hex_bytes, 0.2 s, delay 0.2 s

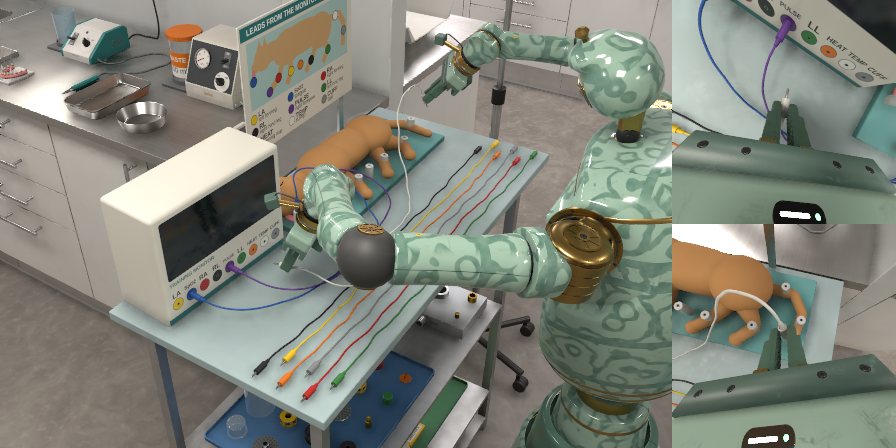R 220 859 1755, -60 76 24, 17 -17 97, 10. L -110 930 1174, -40 90 14, 32 0 95, 10. Base. Camera 1003, -1 58 81, 100 2 0

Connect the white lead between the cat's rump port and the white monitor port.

84E7EF91D7C691F941FFF8668D383975380793DFF8800800800
